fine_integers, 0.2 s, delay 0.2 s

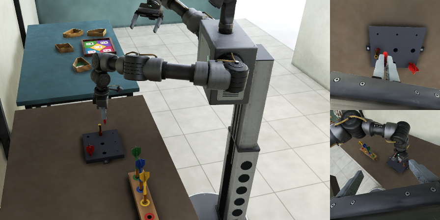R 403 -132 534, 38 69 -61, 87 -49 -1, 110. L 604 21 152, 0 0 -100, 1 100 0, 7. Base. Camera 452 1421 1077, -8 -84 -54, -100 9 2
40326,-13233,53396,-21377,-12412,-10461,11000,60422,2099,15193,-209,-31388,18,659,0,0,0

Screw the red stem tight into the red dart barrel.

40358,-13238,53418,-21370,-12411,-10462,11000,63387,-287,15628,5703,-30875,-3,41,11,-1,2
